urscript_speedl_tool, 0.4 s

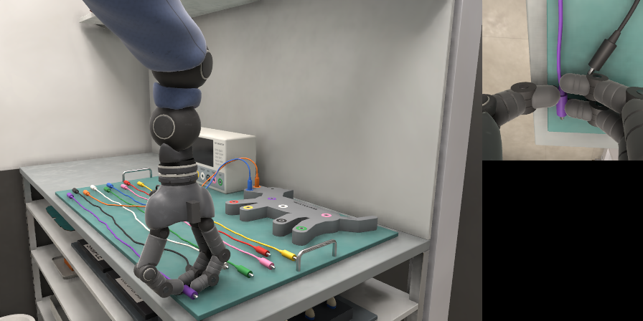R -89 325 576, 4 100 -7, 80 1 60, 2, tips 0 -14 158, 15 6 160, -15 14 160. Base. Camera 1230, 0 19 98, 100 0 0

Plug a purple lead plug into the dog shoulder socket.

speedl(in_tool([0.002, 0.009, -0.032, -0.02, 0.03, 0.02]), a=5)
rq_move(255)
set_thumb([0.000, 0.000, 0.000])
set_index([0.000, 0.000, 0.000])
set_middle([0.000, 0.000, 0.000])
set_base([0.000, 0.000, 0.000])
